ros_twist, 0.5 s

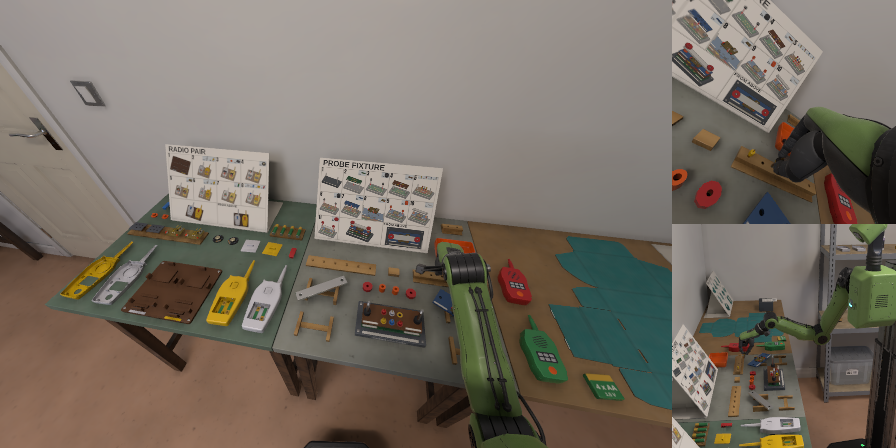R 580 -288 104, 16 -10 -98, 95 -27 18, 0, tips 16 35 124, 16 57 125, 6 45 64, -10 42 57. Base. Camera 132 2 699, 73 2 -69, 2 -100 0

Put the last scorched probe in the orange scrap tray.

twist: {linear: {x: 0.162, y: -0.176, z: -0.016}, angular: {x: -0.11, y: -0.20, z: -0.13}}
gripper: {position: 0.000}
thumb: {thumb_x: 0.000, thumb_y: 0.000, thumb_z: 0.000}
index: {index_x: 0.000, index_y: 0.000, index_z: 0.000}
middle: {middle_x: 0.000, middle_y: 0.000, middle_z: 0.000}
ring: {ring_x: 0.000, ring_y: 0.000, ring_z: 0.000}
cmd_vel: {linear: {x: 0.000, y: 0.000}, angular: {z: 0.000}}
